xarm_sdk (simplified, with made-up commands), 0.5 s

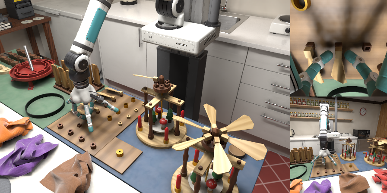R 655 -51 875, 0 0 -100, 59 -81 0, 158, tips 0 -124 123, 112 -36 129, 11 15 147, -72 99 125, -18 -6 147. Base. Camera 1142 616 1509, -66 -49 -57, -58 81 -2
arm.set_servo_cartesian([655.3, -50.7, 875.2, -179.9, 0.1, 36.1])
arm.set_gripper_position(850)
arm.move_thumb(0.0, -124.4, 123.1)
arm.move_index(111.8, -36.3, 129.5)
arm.move_middle(11.2, 15.3, 146.9)
arm.move_ring(-72.1, 99.0, 125.4)
arm.move_little(-18.1, -5.6, 146.6)
base.move(0.0, 0.0, 0.0)

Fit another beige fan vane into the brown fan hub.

arm.set_servo_cartesian([655.4, -50.4, 875.1, -179.9, 0.1, 36.1])
arm.set_gripper_position(823)
arm.move_thumb(0.0, -124.7, 122.9)
arm.move_index(111.8, -36.2, 129.6)
arm.move_middle(3.0, 4.4, 146.2)
arm.move_ring(-72.6, 99.4, 124.9)
arm.move_little(-4.6, -1.4, 145.9)
